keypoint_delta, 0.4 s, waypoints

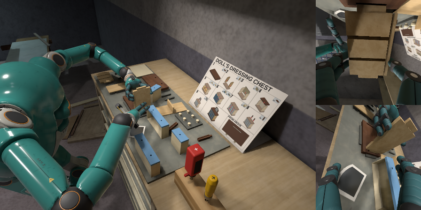R -107 599 710, 8 56 83, 71 -61 35, 126, tips 0 -75 146, 12 74 147, -12 74 147. L -85 554 825, 45 5 -89, 89 -1 45, 84, tips 0 52 145, 12 -49 147, -12 -49 147. Base. Camera 689, 0 60 80, 100 0 0

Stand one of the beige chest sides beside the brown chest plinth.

R500499500t500500500i500500500m500500500 L500506500487501493513499507t500479500i500518499m500518499
